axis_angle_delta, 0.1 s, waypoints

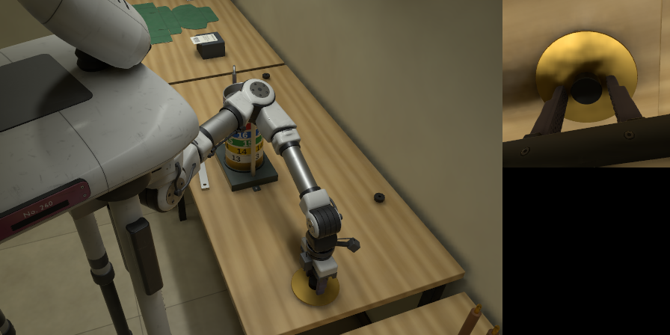R 521 -240 25, 0 0 -100, -35 -94 0, 50. Base. Camera -82 -696 1034, 49 58 -65, 76 -64 0

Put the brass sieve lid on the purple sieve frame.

position: 0.0 0.0 0.0; rotation: -0.75 0.29 -0.60 0.4; gripper: 1.0
base: 0.0 -0.1 0.0
